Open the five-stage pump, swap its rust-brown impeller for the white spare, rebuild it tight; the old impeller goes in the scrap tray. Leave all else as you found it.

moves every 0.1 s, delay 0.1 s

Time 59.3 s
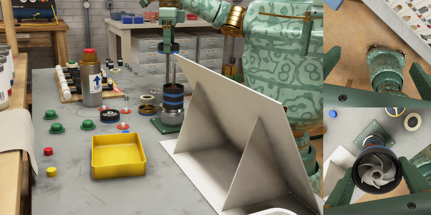C520 R507542501500600500519500598067e505497571 L597530416500600501423499564110e667494423

R468517538500506501500
R468522537500505500500
R470526536501505500500
R471529535501506501500
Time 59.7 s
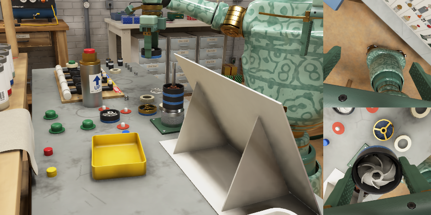C520 R493553517500600500527500596067e504505587 L597530417500600501423500564110e667494423

R472532533501506501500
R473534532500505500500
R475536530500504500500
R477538528500504501500
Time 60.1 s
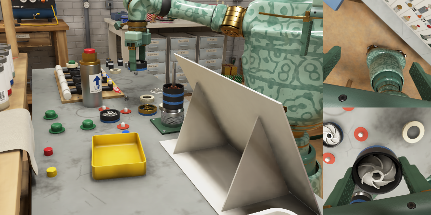C520 R481569530500600500534500594067e505514598 L597530417500600501423500564110e667494423

R480541525500504501500
R483544521500503500500
R487546515500502500500
R492546510e499508499
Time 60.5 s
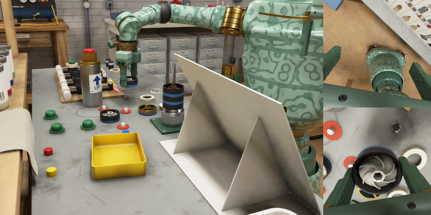C520 R473589538501600500538500592067e506521602 L597530417500600501423500564110e667494423

R497539505500501501500
R500530501
R501520500
R501511499
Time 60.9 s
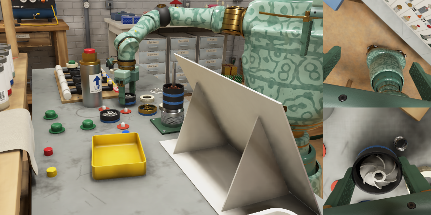C520 R473602539500600500539500592067e505524600 L597530417500600501423500564110e667493423

R501504499
hold
hold
R500500500500500500500
hold
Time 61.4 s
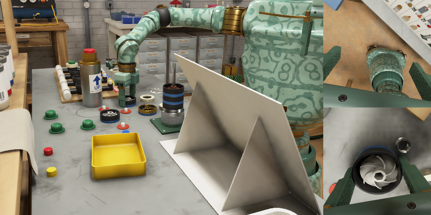C520 R473602539500600499539501592067e505524600 L597530417500600501423500564110e667494423

hold
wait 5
R500499500500500500519
hold
hold
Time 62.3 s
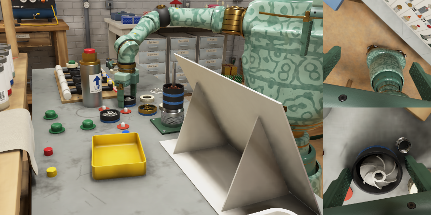C520 R473602539500600499539501592086e505524600 L597530417500600501423500564110e667493423

R501493501
R501482501
R503472499500500499500
R505468495500501498500
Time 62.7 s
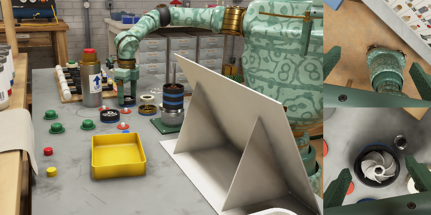C520 R474593538501600499539500592086e505523602 L597530417500600501423500564110e667493423

R511464487498502495500
R520461478496503491494
R526460472495504488500
R529460469494505487492
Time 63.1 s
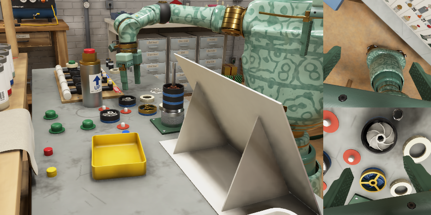C520 R481578530512599494543500590080e505519599 L597530417500600501423500564110e667493423

R530462467493505486500
R531463465492505486491
R532464464491506486500e496489486
R532465464491506486497
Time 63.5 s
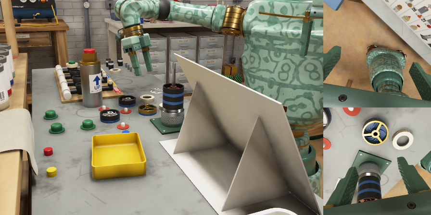C520 R495561515531593482550500587063e503515593 L597530417500600501423500564110e667493423

R532467463491506486500
R533469462490506485500
R533472462489506485500
R531478463490506486496
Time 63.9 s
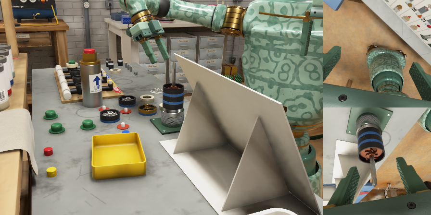C520 R512546497550579464558500581056e502513587 L597530417500600501423500564110e667493423

R524490472492505490500
R515504483494503494472
R507519493
R502533498
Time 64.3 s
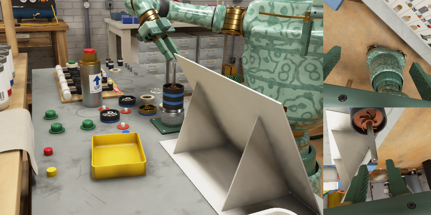C520 R517549490554573458561500579028e501517584 L597530417500600501423500564110e667493423

R500536500499501499500
R500531501e500507503
R500520501500500500500e500503501
R501508501
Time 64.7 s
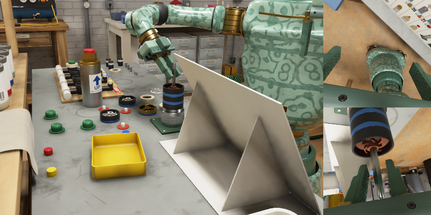C520 R517562490555572457561500579028e501520585 L597530417500600501423500564110e667493423

hold
hold
R500501501
R500507500
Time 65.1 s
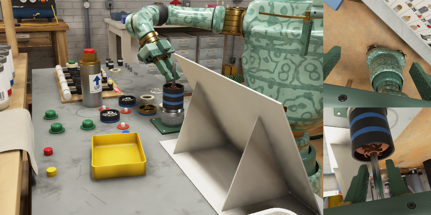C520 R517563490555572457561500579028e501521585 L597530417500600501423500564110e667493423

R500513499
R500512500500501500500
R500509500
hold
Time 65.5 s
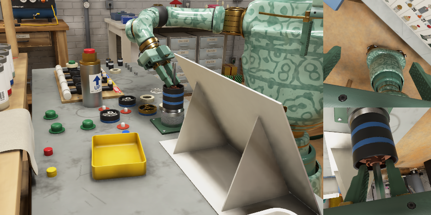C520 R517568490555572457562500578028e501523585 L597530417500600501423500564110e667494423

hold
R501500501500500500472
hold
hold
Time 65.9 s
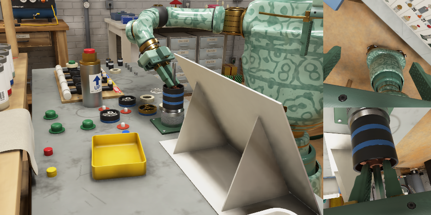C520 R517568490555572457562500578016e501523585 L597530416500600501423500564110e667494423

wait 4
R501491500
R501481500
R501472500
R501470501
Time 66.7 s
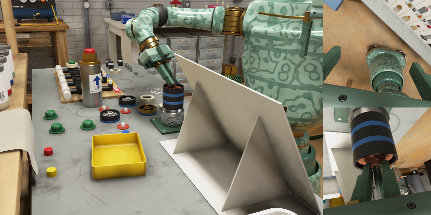C520 R517564490554572457562500578016e501521585 L597530416500600501423500564110e667494423

R500468501
R499469501
R500470501
R500472501
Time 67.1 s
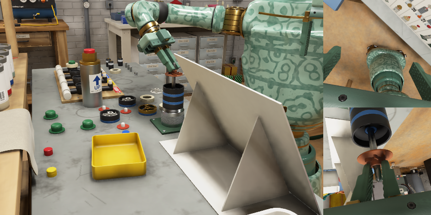C520 R517550490554572457562500578016e501517585 L597530416500600501423500564110e667493423

R500474501
R500477500
R500485501
R501499500
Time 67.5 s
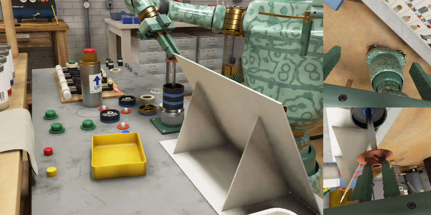C520 R517541490554572457562500578016e501514584 L597530417500600501423500564110e667493423

hold
hold
R491495504500501500500e501495502
R481492507500503500500
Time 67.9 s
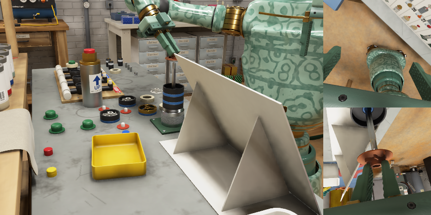C520 R516541490554572457562500578016e501514584 L597530416500600501423500564110e667493423

R471495502500506501500
R465501493500510501500
R461508482500514500500
R460515474500517500500
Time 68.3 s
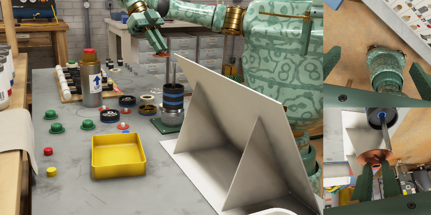C520 R501541487548572449573500568016e501514582 L597530417500600501423500564110e667493423

R462521469500518501500
R466524466500518501500
R469526464499518501500
R472528463499518501500e499509472
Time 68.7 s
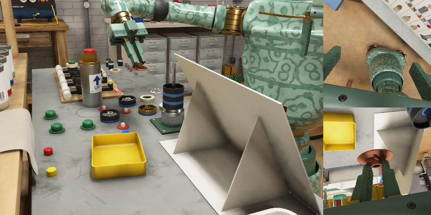C520 R487550474535572440587500550016e500518570 L597530417500600501423500564110e667493423

R476530463500518501500e501510472
R480532463500517501500e502512470
R485534463499515501500e503514467
R489536463499514501500
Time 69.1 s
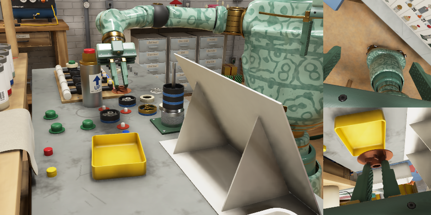C520 R477564458519572434596500527016e501523556 L597530417500600501423500564110e667494423

R496537464499513501500
R504536467500510500500
R509530475500506500500
R511522483499503501500
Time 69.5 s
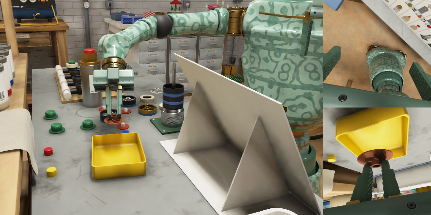C520 R477581442507572431599500510016e505530544 L597530416500600501423500564110e667493423

R508511492
R503503498500501500500
R501500500
hold
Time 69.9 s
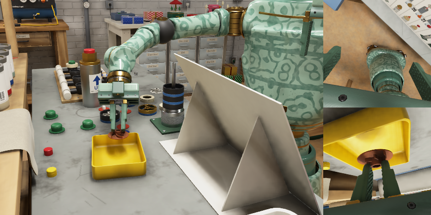C520 R479584439506572431600500508016e506532542 L597530417500600501423500564110e667493423

R501501501
R500511501
R500521501
R501526500
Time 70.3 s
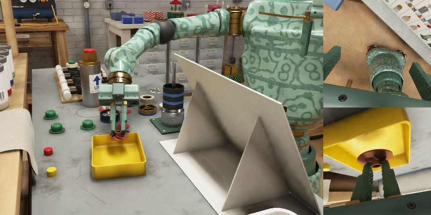C520 R479588439506572431600500509016e506535542 L597530417500600501423500564110e667493423

R501524500
R501518501
R500511501
R500505500
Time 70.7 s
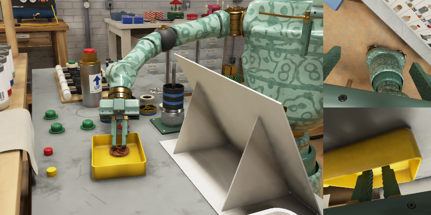C520 R479597439506572431600500508016e508540540 L597530417500600501423500564110e667493423

hold
hold
R500500500
hold
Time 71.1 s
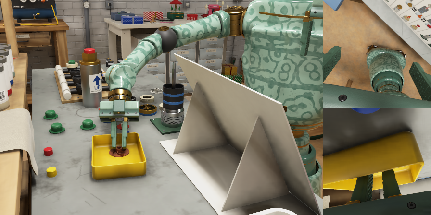C520 R479597439506572431600500508016e508540540 L597530417500600501423500564110e667494423

hold
hold
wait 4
R500499500500500500513
hold
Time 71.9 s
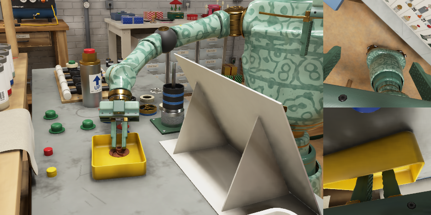C520 R479597439506572431600500508028e508540540 L597530417500600501423500564110e667493423

hold
R501493501
R501483501
R500475501
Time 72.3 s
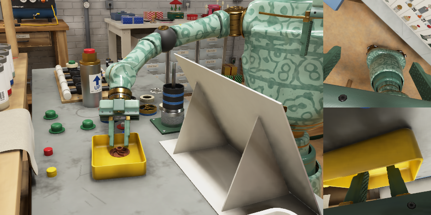C520 R479594439506572431600500508029e507538541 L597530416500600501423500564110e667493423

R501469502
R503470511502498500500
R505475523504496500500
R507480536506495500500
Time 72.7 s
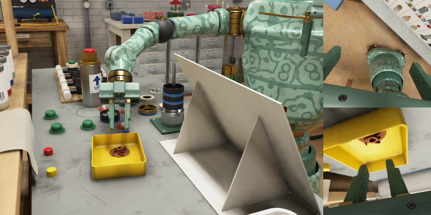C520 R480581446508575434599500512029e504529547 L597530416500600501423500564110e667493423

R509484546507493501500
R511488552508492501500
R511491555509492501500
R511493555509492501500
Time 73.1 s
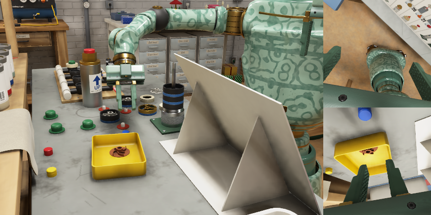C520 R483576466512581443598501521029e500522566 L597530417500600501423500564110e667494423

R511495555509492501500
R511497556509492501500
R511498556509492502500e505491538
R510499555509492502500
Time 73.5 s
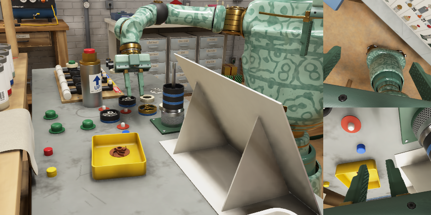C520 R487575490515588455595501532029e501518584 L597530417500600501423500564110e667494423

R510500555509492502500
R511501556509492503500
R510502556509492503500
R510503556509492503500
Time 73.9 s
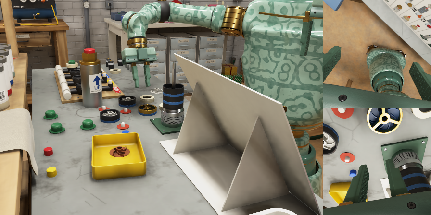C520 R491575515514593468590501543029e505519602 L597530417500600501423500564110e667494423

R510503556509492503500
R509504556508492504500
R509505556508492504500
R509506556509492504500
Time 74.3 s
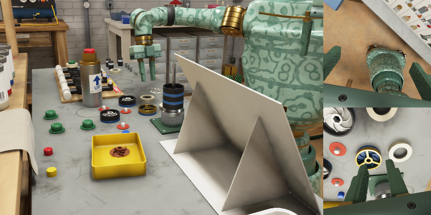C520 R495577539511597480585501553029e514526618 L597530417500600501423500564110e667494423

R509507555509492504500
R509510555508492504500e531520530
R509511555508492505500e534518529
R508514553508493505500e536512528
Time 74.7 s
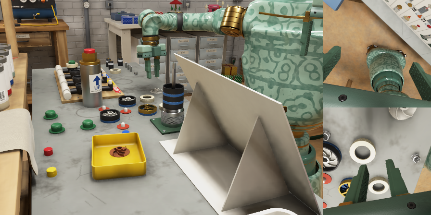C520 R498581563506599491578501563029e528535632 L597530417500600501423500564110e667494423

R508518552507493505500e538507525
R507521542506494504500e532506518
R505522527504496502500e521503511
R502516514503498501500e510503504
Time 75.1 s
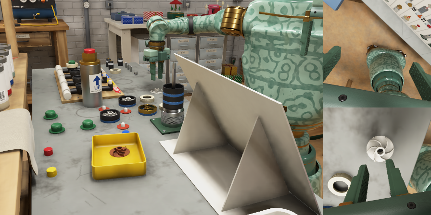C520 R501591581500600499572500569029e542537641 L597530417500600501423500564110e667494423

Re503501502
hold
hold
R500501500
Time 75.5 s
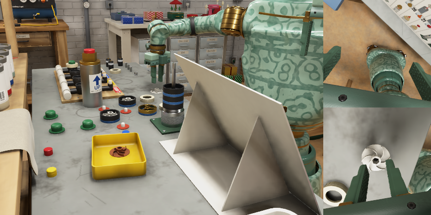C520 R501592581500600500572500569029e542538641 L597530417500600501423500564110e667494423

R500507499500499500500
R500512497
R500514497
R501514499
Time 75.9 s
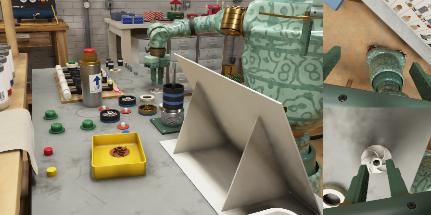C520 R501598580500600500571500570029e541538640 L597530417500600501423500564110e667494423

R501511500
R501507500
R500504500
hold
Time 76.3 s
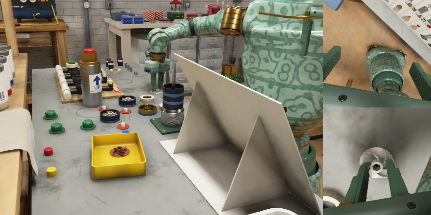C520 R501601580500600500571500570029e541538640 L597530417500600501423500564110e667494423

hold
R500499501500500500472
hold
hold
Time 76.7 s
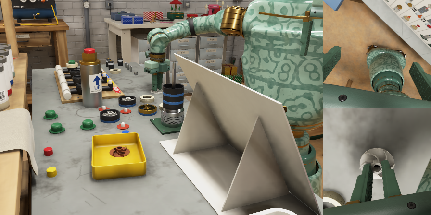C520 R501601580500600500571500570016e541538640 L597530417500600501423500564110e667494423

hold
R501499500
R501494500
R500490500e502502501
R500489500
R500489500
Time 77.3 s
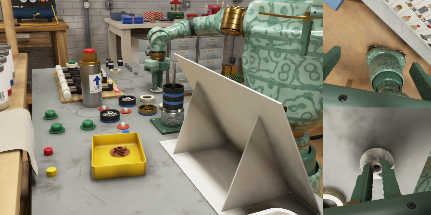C520 R501598580500600500571500570016e542539640 L597530417500600501423500564110e667493423

hold
R501498500
hold
hold
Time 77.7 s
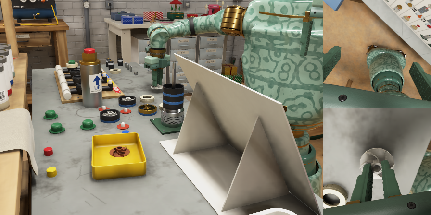C520 R501596580500600500571500570016e541538640 L597530417500600501423500564110e667493423

R501489495
R502478488
R504471477500499500500
R505467468e473493485
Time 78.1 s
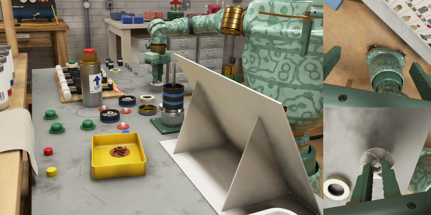C520 R502585573499600500571500571016e537535638 L597530417500600501423500564110e667493423

R506466462500498500500e467492479
R506467460499498499500
R506468459499498499500
R507469459
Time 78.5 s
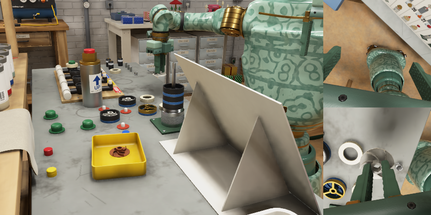C520 R505571555500600500569500573016e522530627 L597530417500600501423500564110e667494423

R507470458499498500500
R506471457
R507472457500498500500
R507473456e480474458
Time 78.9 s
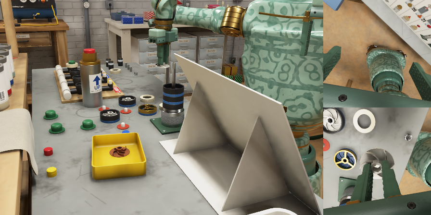C520 R508558536500600501567500575016e509520609 L597530417500600501423500564110e667494423

R507474456499498500500e484472457
R507474456499498500500
R507476455499498500500
R507478454499498500500
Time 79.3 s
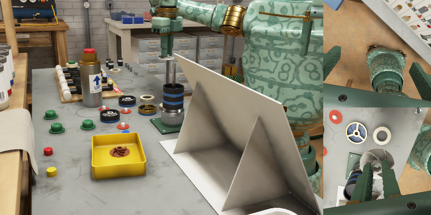C520 R511548519500600501565500576016e503508589 L597530417500600501423500564110e667493423

R507479453499498500500
R508482454499498500500
R507489456499498500500
R506497461
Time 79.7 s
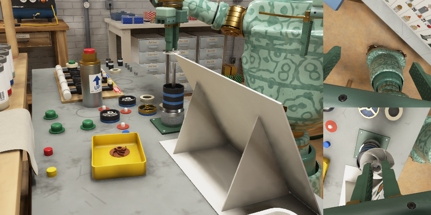C520 R516540496500600500562500578016e504501568 L597530416500600501423500564110e667493423

R503506475499499500500
R501512488
R500509496
hold
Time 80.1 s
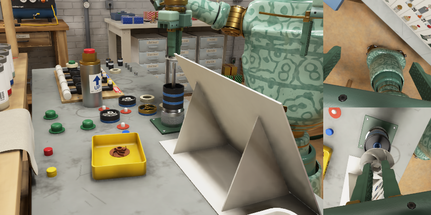C520 R516544491500600500562500579016e504502561 L597530417500600501423500564110e667493423

hold
R500500501
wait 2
R501505501
R501511501
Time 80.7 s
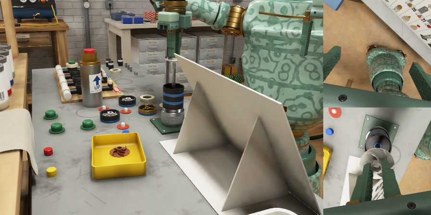C520 R516545491500600500562500579016e504503561 L597530417500600501423500564110e667493423

R500512501
R500511500
R500514501
R500519501
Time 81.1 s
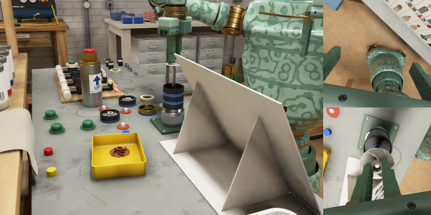C520 R517549491500600499562501579016e503505562 L598530417500600501423500564110e667493423

R500523501
R500525501
R500530501
R500535501
